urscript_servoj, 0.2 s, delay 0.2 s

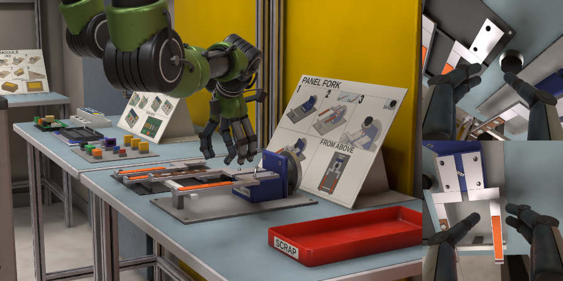R joints -32 5 89 31 -62 115, 482 76 134, 20 3 -98, -7 -100 -5, 40, tips 0 -29 145, 12 28 147, -12 28 147. L joints 12 18 66 29 -78 102, 561 292 80, -13 15 -98, 45 -87 -20, 35, tips 0 27 145, 12 -26 146, -12 -26 147. Torso joints 845. Base. Camera -311 -1164 439, 50 85 -18, 86 -51 -1
servoj([-0.5610, 0.0849, 1.5469, 0.5481, -1.0753, 2.0030]) # right
rq_move(174) # right
set_thumb([0.000, -0.029, 0.145]) # right
set_index([0.012, 0.028, 0.147]) # right
set_middle([-0.012, 0.028, 0.147]) # right
servoj([0.2045, 0.3073, 1.1473, 0.5015, -1.3673, 1.7839]) # left
rq_move(184) # left
set_thumb([0.000, 0.027, 0.145]) # left
set_index([0.012, -0.026, 0.146]) # left
set_middle([-0.012, -0.026, 0.147]) # left
set_torso([0.845])
set_base([0.000, 0.000, 0.0000])

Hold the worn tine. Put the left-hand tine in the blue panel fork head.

servoj([-0.7232, 0.3803, 1.1437, 0.5011, -1.0434, 2.1986]) # right
set_index([0.012, 0.028, 0.146]) # right
set_middle([-0.012, 0.028, 0.146]) # right
servoj([0.4450, 0.2710, 1.1764, 0.5767, -1.7187, 1.1853]) # left
rq_move(175) # left
set_thumb([0.000, 0.029, 0.146]) # left
set_index([0.012, -0.028, 0.147]) # left
set_middle([-0.012, -0.028, 0.147]) # left
set_base([0.000, 0.000, -0.0002])
